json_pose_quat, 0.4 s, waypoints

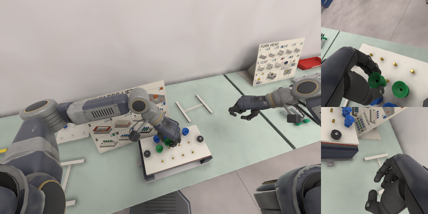R 421 -363 193, 1 0 -100, 42 91 1, 7, tips 17 30 107, 18 63 108, 7 43 74, -10 40 66, -21 39 59. L 310 -33 172, 0 1 -100, 33 94 1, 20, tips 15 -28 125, 24 -63 126, 7 -63 126, -10 -43 56, -22 -42 50. Base. Head 0 52. Camera 109 -2 673, 61 0 -79, 0 -100 0
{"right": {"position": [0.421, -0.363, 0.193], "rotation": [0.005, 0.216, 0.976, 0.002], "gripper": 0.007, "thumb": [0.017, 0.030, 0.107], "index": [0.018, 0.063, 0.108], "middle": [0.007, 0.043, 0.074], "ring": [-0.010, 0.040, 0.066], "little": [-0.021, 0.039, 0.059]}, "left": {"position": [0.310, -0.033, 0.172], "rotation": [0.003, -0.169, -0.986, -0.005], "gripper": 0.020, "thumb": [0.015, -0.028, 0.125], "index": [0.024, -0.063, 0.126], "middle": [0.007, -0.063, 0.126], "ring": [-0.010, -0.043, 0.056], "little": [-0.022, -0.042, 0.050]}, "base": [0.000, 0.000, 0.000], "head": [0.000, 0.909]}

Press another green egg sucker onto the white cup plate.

{"right": {"middle": [0.007, 0.043, 0.073]}, "left": {"position": [0.303, -0.047, 0.153], "rotation": [0.000, -0.170, -0.985, -0.001], "gripper": 0.005, "thumb": [0.016, -0.049, 0.118], "index": [0.022, -0.053, 0.123], "middle": [0.006, -0.053, 0.122], "ring": [-0.011, -0.043, 0.056]}, "head": [-0.001, 0.907]}
